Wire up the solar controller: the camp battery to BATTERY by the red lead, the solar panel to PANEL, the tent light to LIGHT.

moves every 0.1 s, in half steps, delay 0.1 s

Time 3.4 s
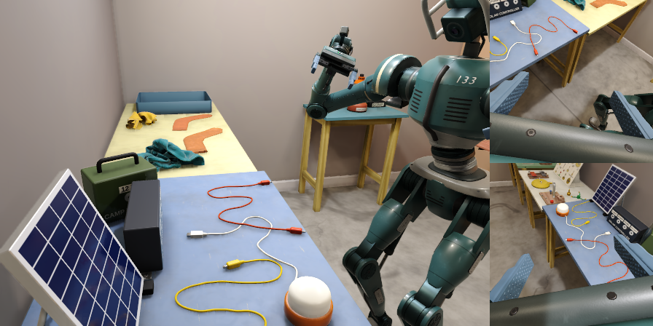C523 R565538510471540413407466515110e577578599 L621545412435554553564502577110e700576384

hold
B503500499
B511499497
B523499494
B535498491
B545497488
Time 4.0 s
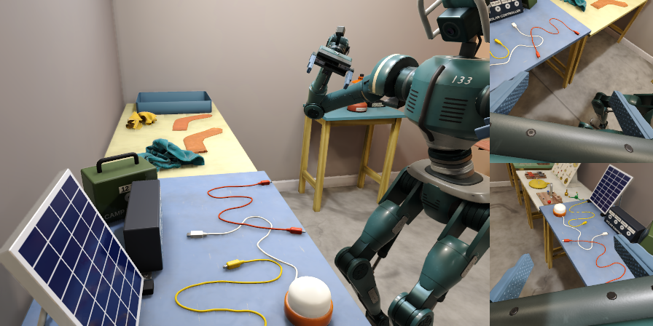C523 R558538508470540414407466517110e571578597 L612545409436554554565502576110e691576380

B554496485
B560496483
B565495483
B567495482
B568495482
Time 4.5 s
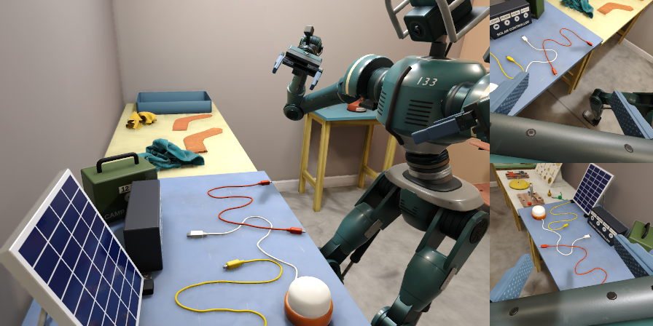C523 R529538503465540416409466522110e546578590 L576545401439554558570502571110e654576367

B567495482
B564495483
B558496484
B551497486
B542497488
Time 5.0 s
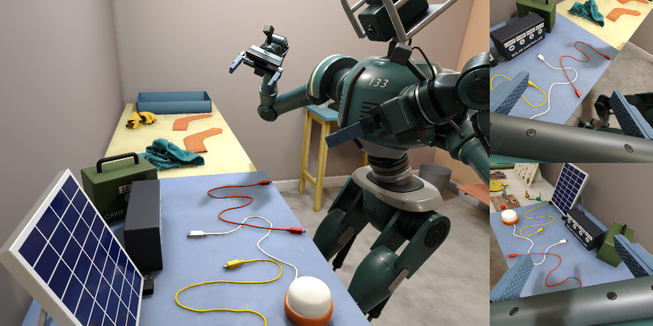C523 R498538499460540418410466527110e522578585 L540545394443554561574502567110e615576356

B532498491
B521499494
hold
hold
hold
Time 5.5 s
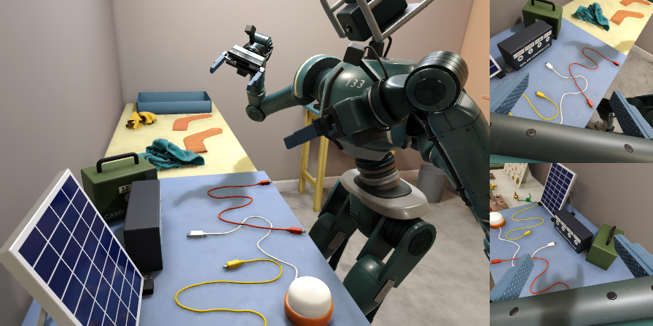C523 R490538498458540419411466529110e514578584 L529545392444554563575502566110e604576353

hold
hold
hold
hold
R491506489512488499460
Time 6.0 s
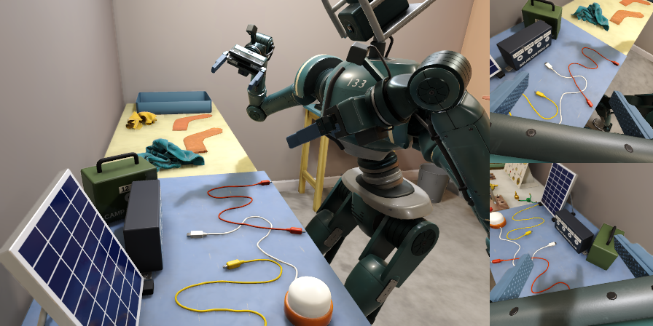C523 R490538498458540419411466529110e515578584 L529545393444554562575502566110e604576353

R484516477524474500460
R495538460536460502460e459458485
R516558445540450501460e445472457
R530570436540446499460
R536578432538446498460
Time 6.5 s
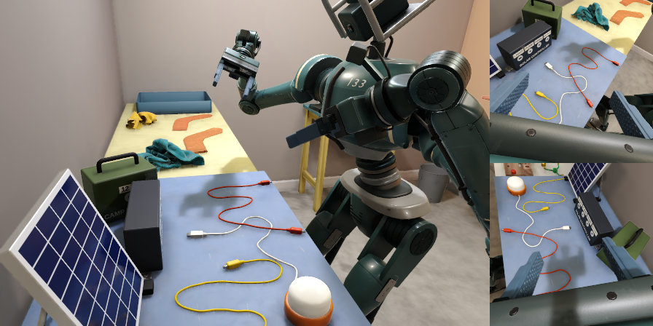C523 R491549487487564424408464485072e503571577 L529545393444554562575502566110e604576353

R535578430532446496460
R535578430528448496463
R536576432524450494500
R536576432520452493500
R536574434518452493500
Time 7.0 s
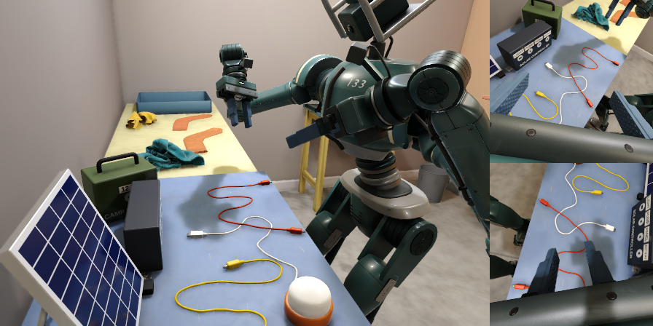C523 R501569469522580445426477437027e493575555 L529545393444554562575502566110e604576353

R536574436515452491500e485508427
R536572436513454491500e487504431
R536574436511456489500
R536572436509458487500
R536572434509458485500e503510416
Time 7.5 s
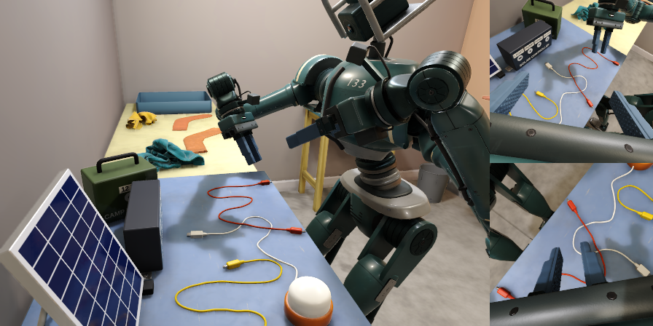C523 R510588452548582470458492410026e491578534 L529545393444554562575502566110e604576353

R536572434507460486500e503500418
R534570438505464488500
R536568444503472490500
R537568451501480492500
R536560466500490496500
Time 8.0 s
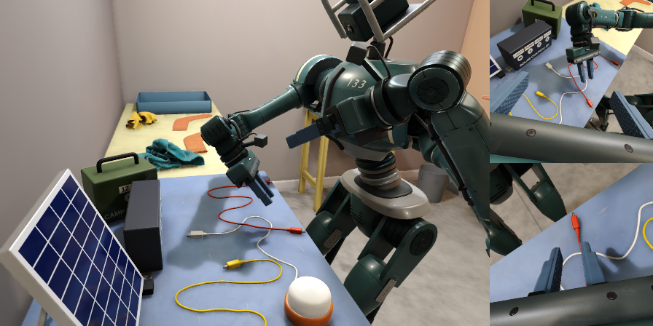C523 R520607436563577491486500401026e494581514 L529545392444554562575502566110e604576353

R531546480
R519526491
hold
hold
hold
R518508499
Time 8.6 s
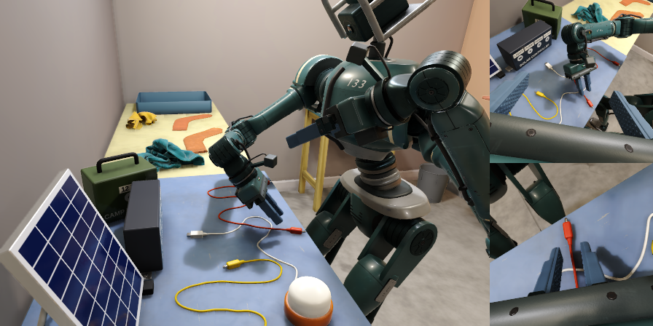C523 R524613434564577492487500401026e497584512 L529545393444554562575502566110e604576353

R536516498500502500500
R546520497
R542520497
R532518498
R522514499
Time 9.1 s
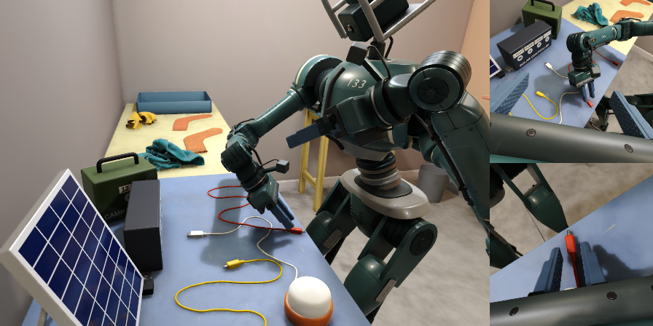C523 R533617433564577491486500401026e499588512 L529545393444554563575502566110e604576353

R512508499
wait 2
R500500500
hold
R500506500
R500510500
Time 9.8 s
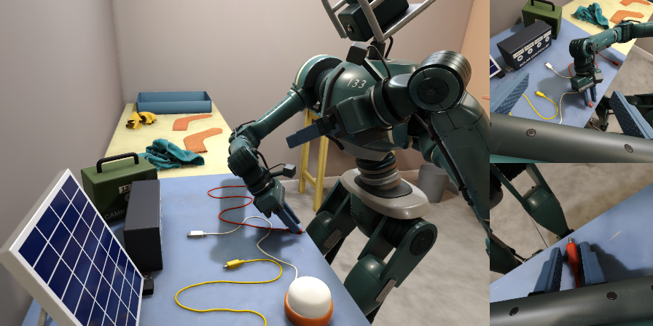C523 R535619433564577491486500401026e500589512 L529545393444554562575502566110e604576353

R500512500
R498512500
R498512500
R500512500
R500500500
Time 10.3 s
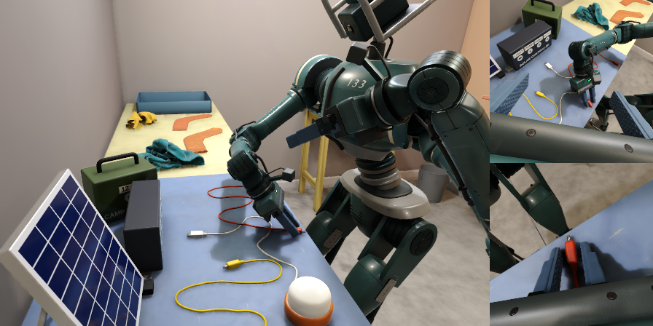C523 R535621433564576491486500401026e501589512 L529545393444554562575502566110e604576353

hold
hold
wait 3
R504498500
R506496500500500500474
hold
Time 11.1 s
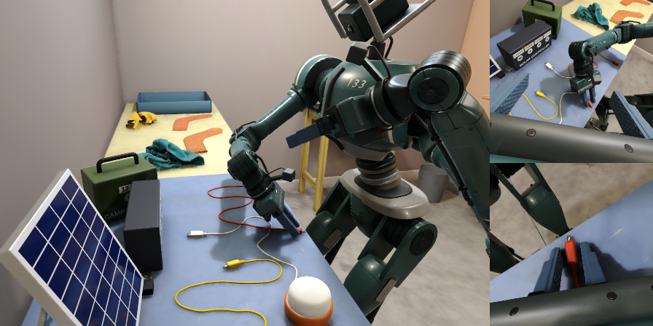C523 R536621433564577491486500401026e501589512 L529545393444554562575502566110e604576353

hold
hold
R498496500
R492474501
R482452503502504502500
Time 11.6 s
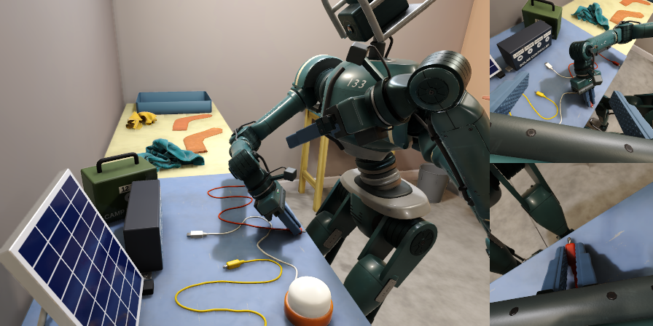C523 R536620433564577491486500401013e500589512 L529545393444554562575502566110e604576353

R462452506515520509500
R447466510525540518500
R437480510532556524500
R439490510534564526500
R442496508532570526500
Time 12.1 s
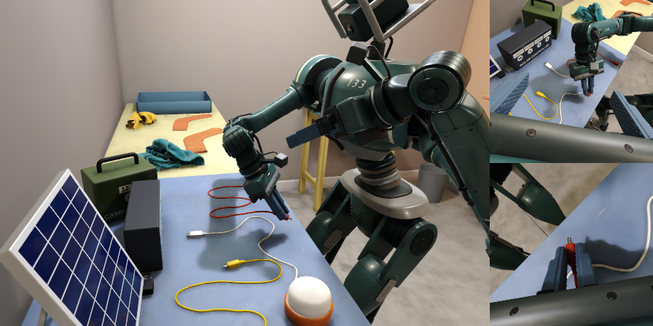C523 R524611435549586488456513411013e493580515 L529545393444554562575502566110e604576353

R446496508528570526500
R446496508522572527500e489482509
R446496508518574527500e493486509
R448496507512576527500e493488509
R446496508508578526500
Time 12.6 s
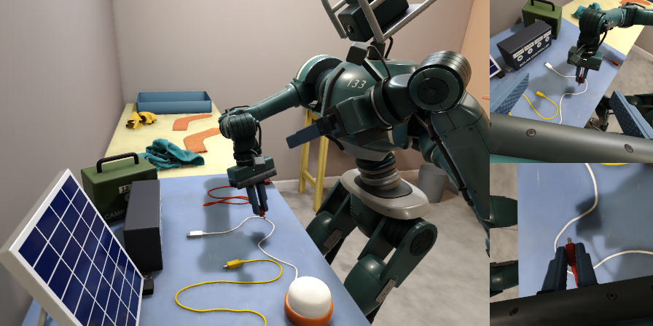C523 R509610437518597485409511460013e490574517 L529545393444554563575502566110e604576353

R444498508504578526500
R444496508500578524500
R445496510494576524500
R441496510488576525500
R437498510484576525500
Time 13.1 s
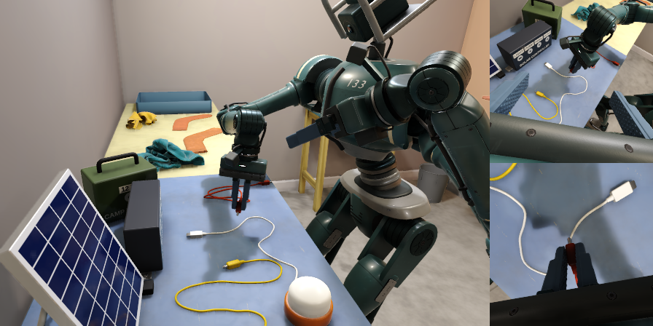C523 R495609439484597484405489528013e489573520 L529545392444554562575502566110e604576353

R435498510480576525500
R431496513474572526500e495492516
R429496513470570526500e489478519
R425494513466568524500e489476519
R421494513461564523500e491482519
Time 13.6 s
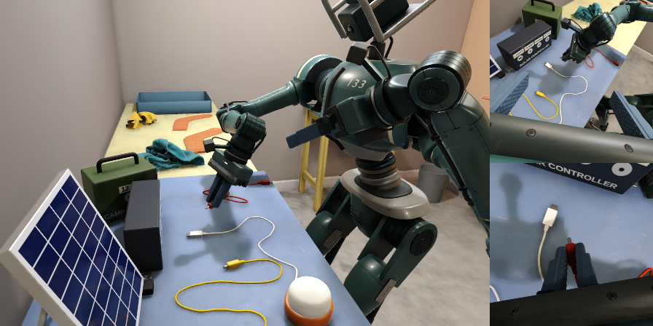C523 R477608442452586484447485583013e488571524 L529545393444554563575502566110e604576353

R419494515467550520500e495492520
R423496517477534514500
R435498512488516507500
R449500509
R470500506
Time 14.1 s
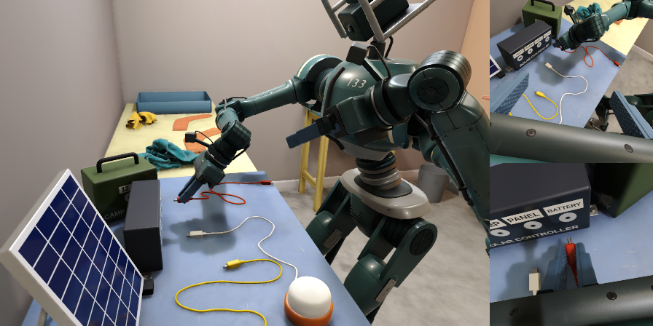C523 R458607445436576486478500597013e487570528 L529545393444554562575502566110e604576353

hold
hold
hold
R500500494
R495502490
R491502491
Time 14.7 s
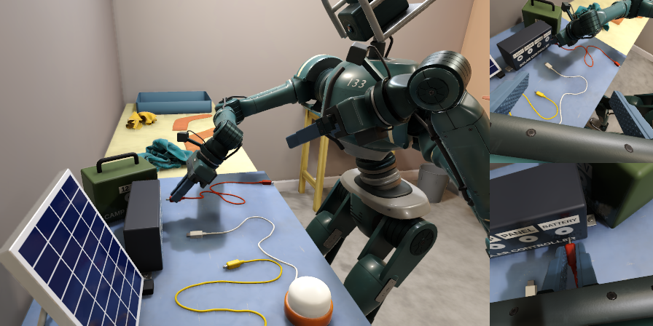C523 R455607445436576485477500597013e487569528 L529545393444554562575502566110e604576353

R488502495
R486500497
R486500497
R486500497
R486498497
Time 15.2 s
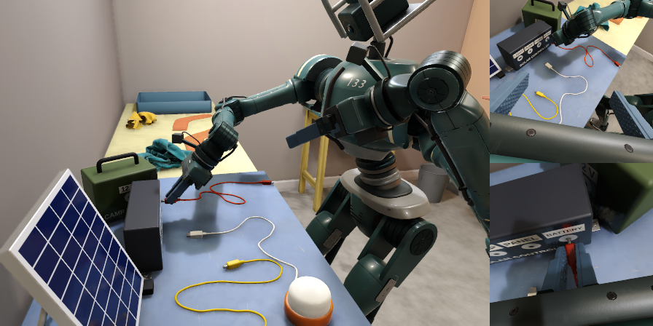C523 R452608444437576485477500597013e487569527 L529545393444554562575502566110e604576353

R484498497
R482498497
hold
hold
hold
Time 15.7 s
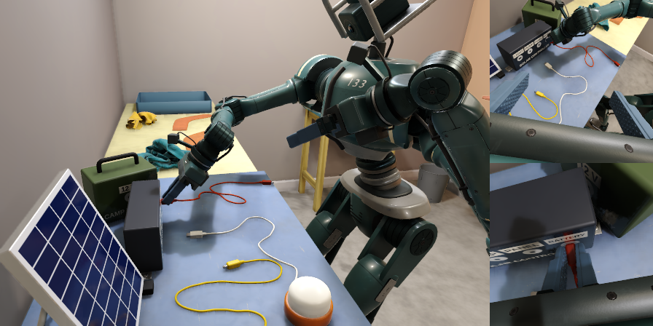C523 R450608443437577486477500597013e487569526 L529545393444554562575502566110e604576353

R496498500
R500500500500500500512
R502500500
R502500500
hold
R502498502
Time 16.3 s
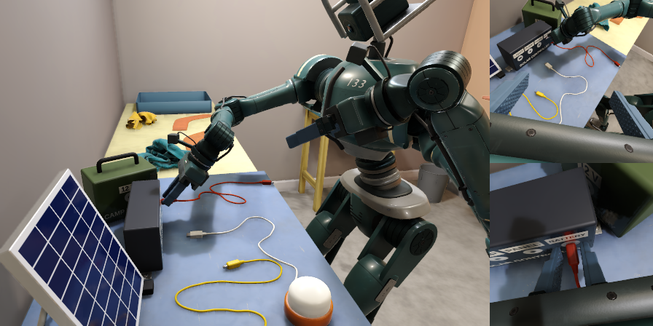C523 R450608443437577486477500597025e487569526 L529545393444554562575502566110e604576353

R514484505
R525468508
R527462518
R520470531500502500475
R499490542500504500500
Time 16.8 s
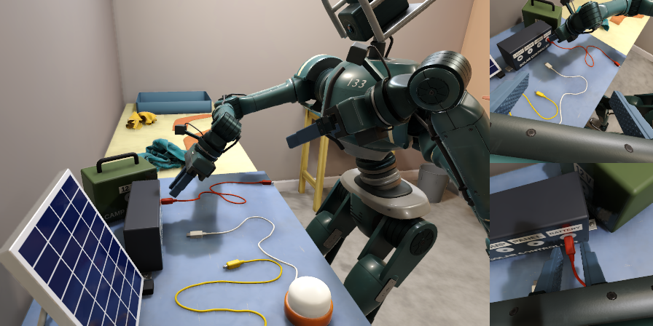C523 R456601447437576486478500597024e486567530 L529545392444554563575502566110e604576353

R479510549500506500500
R465524548500506500500
R461528541500506500500
R455532521
R456532501
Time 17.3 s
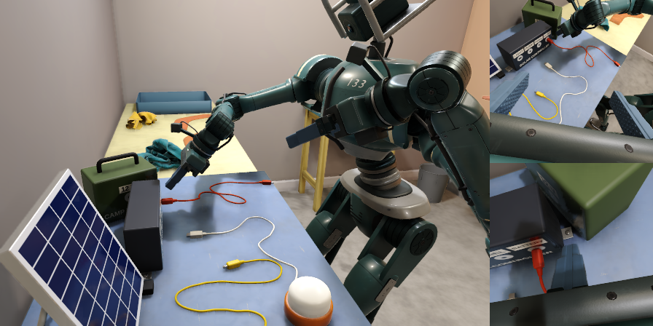C523 R447607457437576489482500598000e487568538 L529545393444554562575502566110e604576353

R461526492
R474520494
R486510497
hold
hold
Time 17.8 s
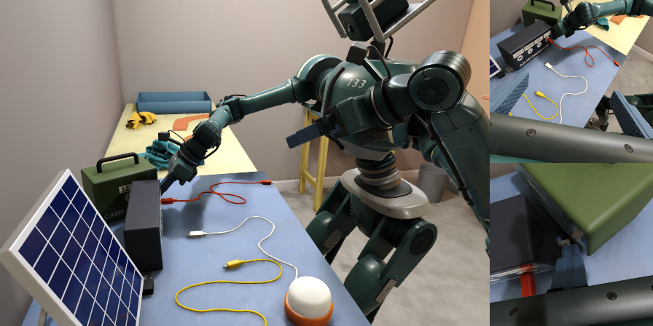C523 R441611456437577489482500598000e487570537 L529545393444554562575502566110e604576353

hold
R498500504
R495500510
R495500514
R495500520
R494500530
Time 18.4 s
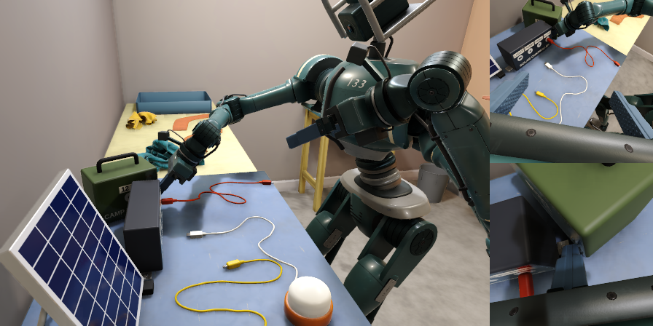C523 R441611457437576487480501598000e487570539 L529545392444554563575502566110e604576353

R491500543
R487500551
R484502557
R478502562
R474502564e502488536
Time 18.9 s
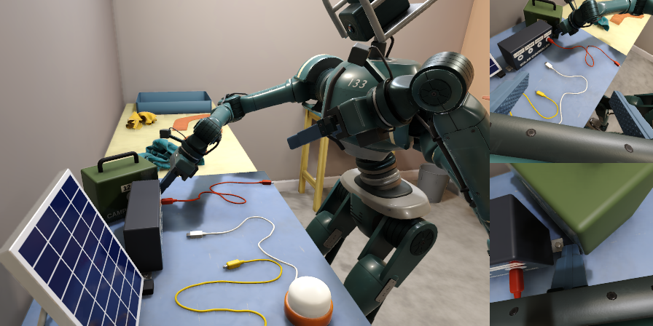C523 R441611462438577484478502597000e488569545 L530545392444554563575502566110e604576353

R470502564
R468502562
R466504558
R465504554
R463504551
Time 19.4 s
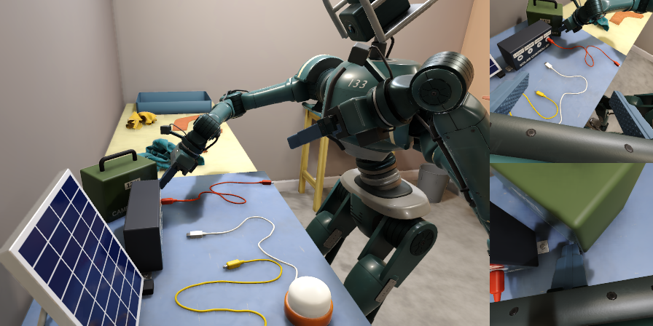C523 R440610469438577484478503597000e489568552 L530545392444554563575502566110e604576353

R465506544
R466506538
hold
hold
hold
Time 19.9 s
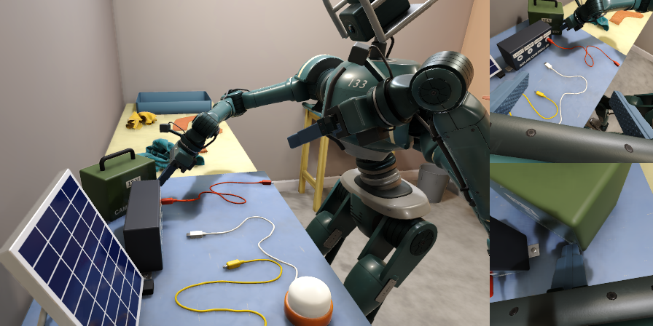C523 R439610472438577486479502598000e490567553 L530545392444554563575502566110e604576353

hold
R472506526
R470506532
R466506536
R466506538
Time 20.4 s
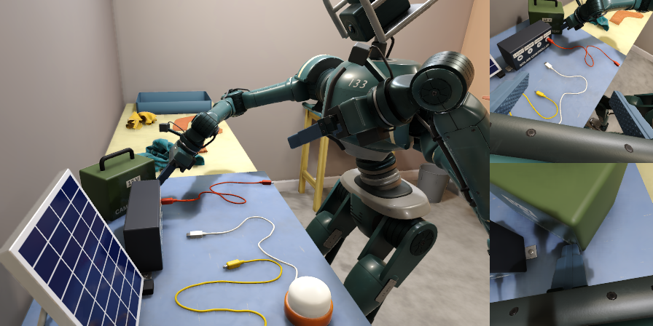C523 R438610473438577485479502598000e490567555 L530545392444554563575502566110e604576353

R468506534
hold
hold
hold
hold
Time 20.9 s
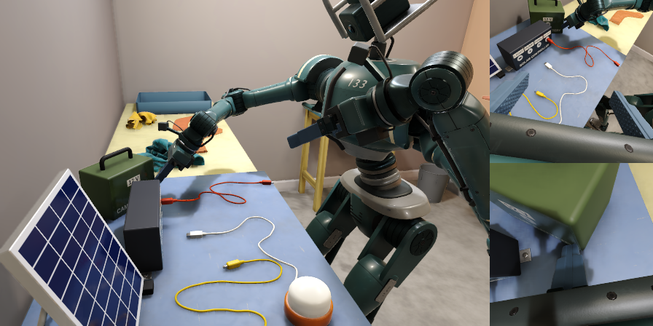C523 R437610475438577486480501598000e490567556 L530545392444554563575502566110e604576353

R497500508 L490514525494506500460
R518494499 L483528553486514499460
R548472501502500502500 L481542577478522499460
R569448510500496502500 L482548589476528502460
R560438536500494502500 L480554595474532502460
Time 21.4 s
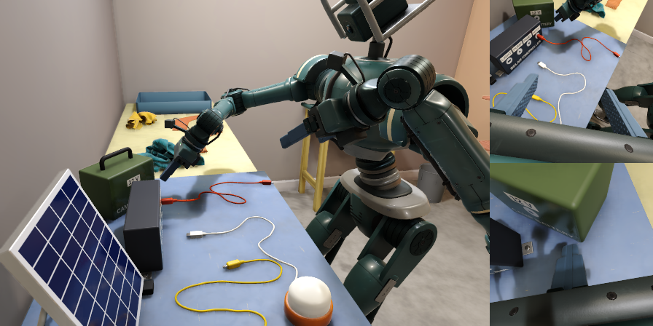C523 R445605476437576487480500598000e491566558 L526553407453563562584510554078e600571350

R544440557500492502530 L478554598472534502460e406494500
R519452579500492502500 L478552598472538502463
R500460590500492500500e546462595 L478552598472542500500
R488464597500492500500e556458597 L478554598472544500500
R486466597500492502500e564462590 L478554596474546500500
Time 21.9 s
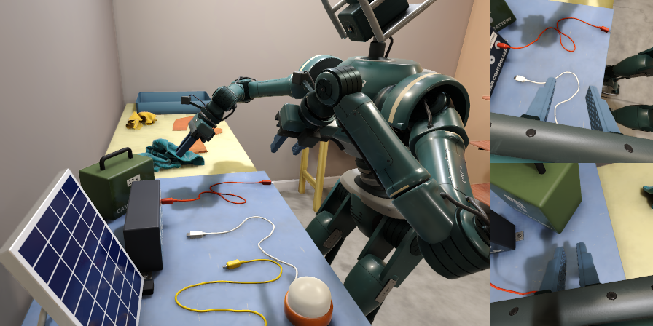C523 R450592496437575482473500596025e500557579 L520568432474577558597519518033e570573356

R486468599500492502500e569464580 L478554596476550500500
R486466597500494500500e573462575 L480552595478552497500
R486466595498494500500 L480552593480554495500
R486468591500494502500 L482552593482558495500e409486582
R489474579500494502500 L484552591484560493500e419474579
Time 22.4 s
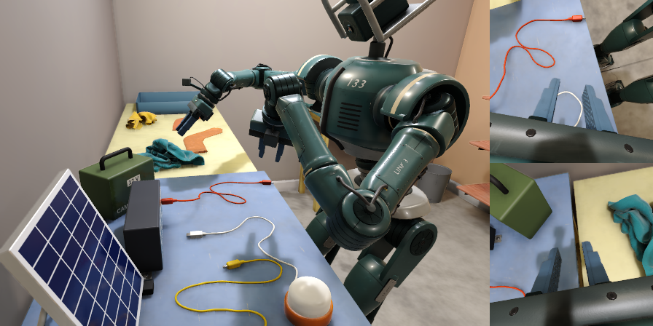C523 R446584521437575478467500594030e519548597 L515582457503588547593515467032e542574376

R490476567500494502500 L482552591485564491500e426476587
R491482553500496500500 L484552589489566489500e432470595
R495488540500498500500 L484552589493566486500e439476608
R497492520 L482550589497566484500e448474618
L482550589501566482500e454460625
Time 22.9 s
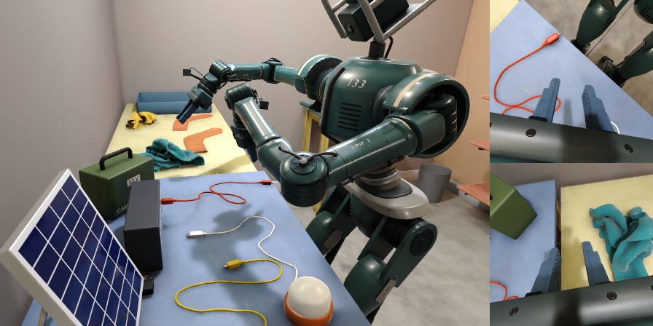C523 R444580533438574476464500593030e529544603 L510596481536589528559502419032e525567403

R500500500 L486550585503560482500e468458624
R500502500 L493552577505548484500e482470619
L508550556503528490500e497494578
L516544535
L515528515502500500500
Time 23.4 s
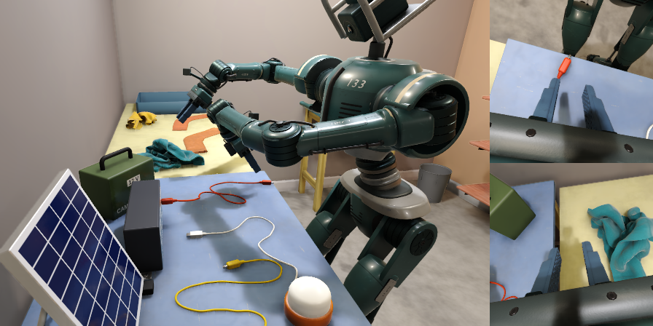C523 R444580534438574476464500593030e529544603 L510609498553584514527499404032e521562427

L506512506
hold
hold
L509516509
L517532519
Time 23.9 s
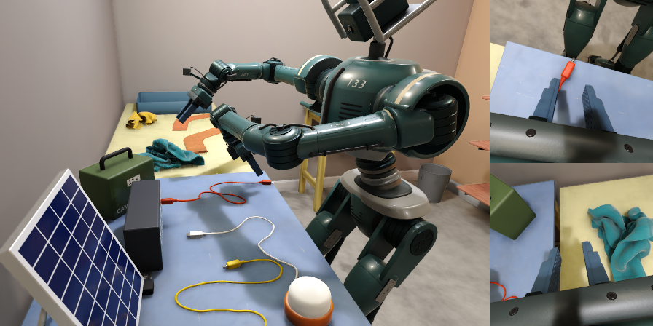C523 R444580533438574476464500593030e529544603 L512611500553584515528500404032e522563428

L527538520
L531536514
L527528508
L518518505502498500500
L510510501
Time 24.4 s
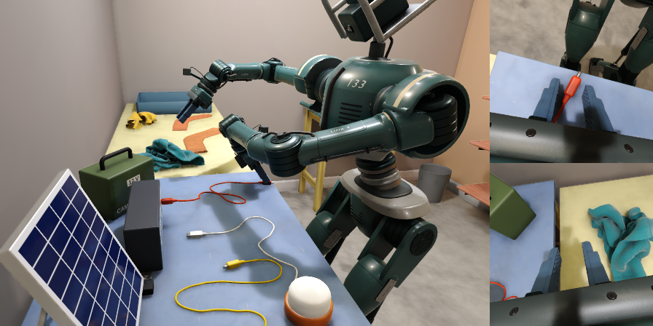C523 R444580533438574476464500593030e529544603 L518619503553584515528500404032e523568428

L504504500
hold
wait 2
L500504500
L500510500
L500512500
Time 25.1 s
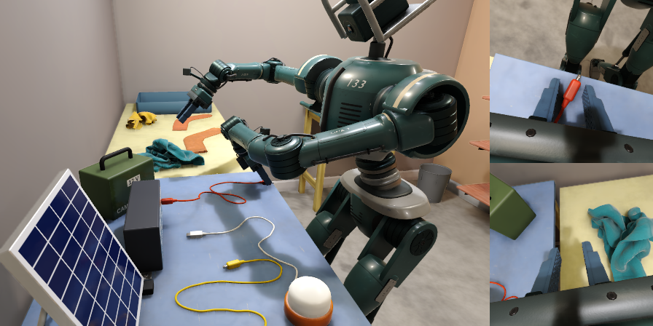C523 R444580533438574476464500593030e529544603 L519621503553583516528500404032e523569428

L500512500
L500500500
hold
hold
hold
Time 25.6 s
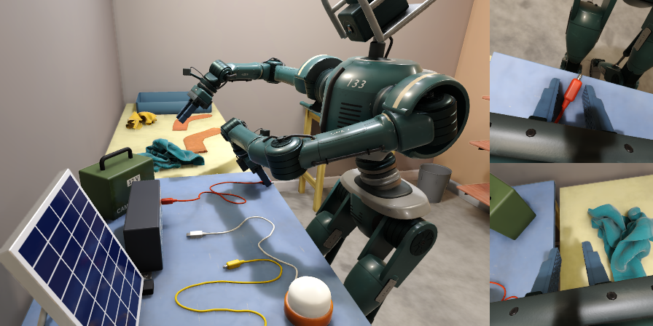C523 R444580533438574476464500593030e529544603 L519621503553583516528500404032e523570428

hold
hold
hold
L500498500
L500496500500500500468
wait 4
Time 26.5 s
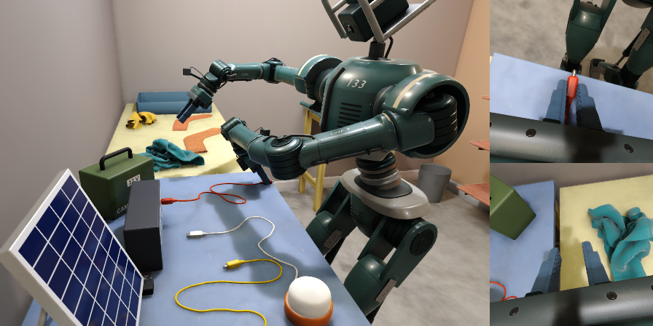C523 R444580533438574476464500593030e529544603 L519621503553583516528500404013e523569428

hold
L498496500
L492476497
L483456491498498502500
L460454477489484509500
L440466466477468518500
L423480459472452526500
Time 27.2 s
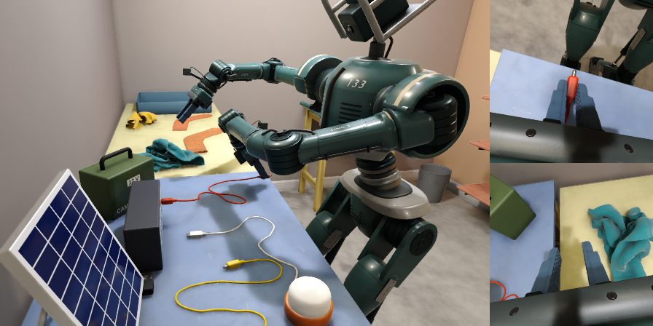C523 R444580533437574476464500593030e529544603 L513613500548586515535496407013e521562425

L421490459470442532500
L421494457470438534500
L425492459474436536500
L427492461480434537500
L427492463487434539500
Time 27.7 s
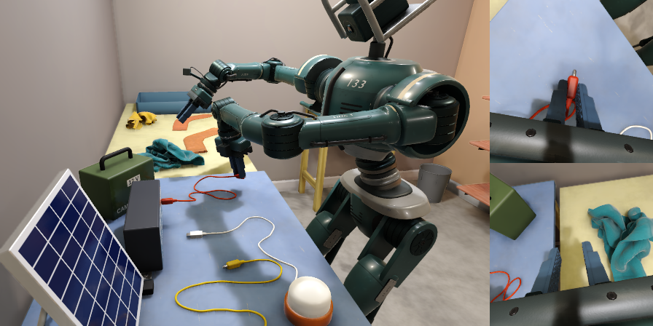C523 R444580533438574476464500593030e529544603 L493610489516598507580492440013e519552419

L425494463490432539500
L427494463494434538500
L427496461501434540500
L425496461505434544500
L423494461509436544500
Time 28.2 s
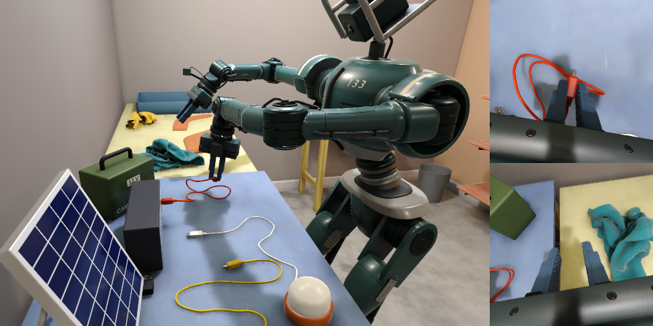C523 R444580533438574476464500593030e529544603 L474609479479598499598521496013e520546413

L423494461513438543500
L423492459519438545500
L423492457523442547500
L423490455527444548500
L421488455529448546500
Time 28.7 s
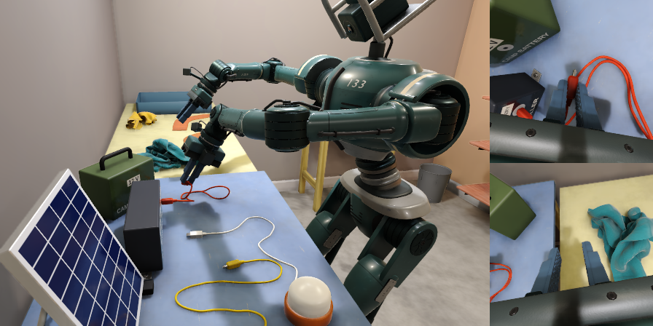C523 R444580533437574476464500593030e529544603 L454608468445583491570551550013e520548409

L423490457527460538500
L429494463520476527500
L440498474509488513500
L455502483502496504500
L476502494
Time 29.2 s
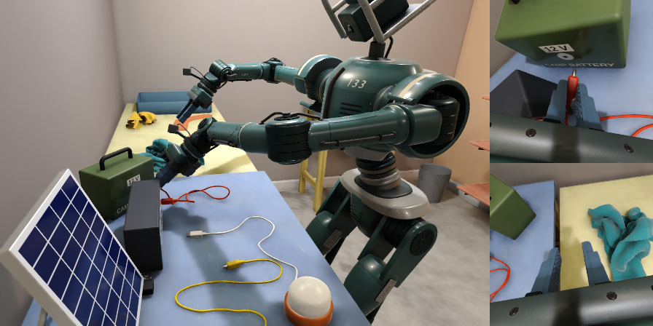C523 R444580533437574476464500593030e529544603 L436606458430570486540554574013e521553409

hold
hold
hold
L491508493500498500500
L483514487500496500500
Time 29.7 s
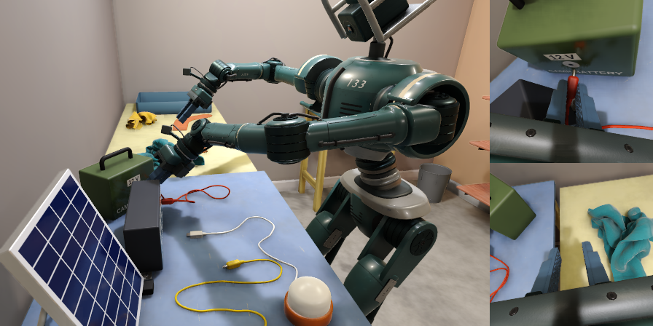C523 R444580533437574476464500593030e529544603 L433607457430570486539554574013e521553410

L483512491500496500500
L488504501
L488500507
L488500507
L488500507
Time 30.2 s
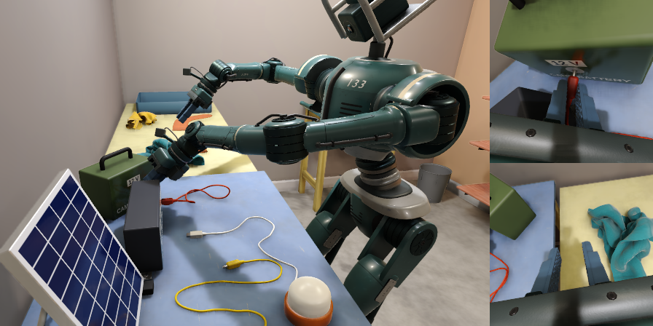C523 R444580533437574476464500593030e529544603 L430609456430570484538554575013e520554414

L487498509
L485496511
L485496511
hold
hold
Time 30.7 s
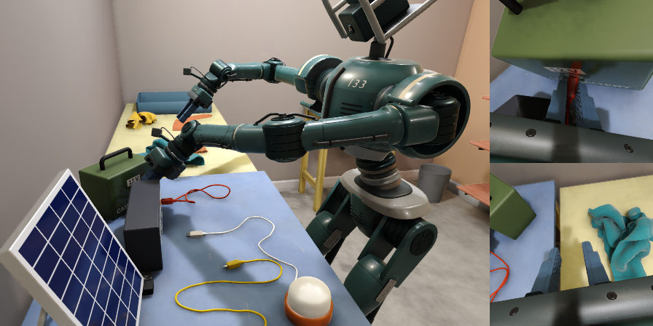C523 R445579533437574476464500593030e529544602 L428609457431571483538554575013e520555417

hold
L494498504500502502500
L496500502500500500512
L498502502
hold
hold
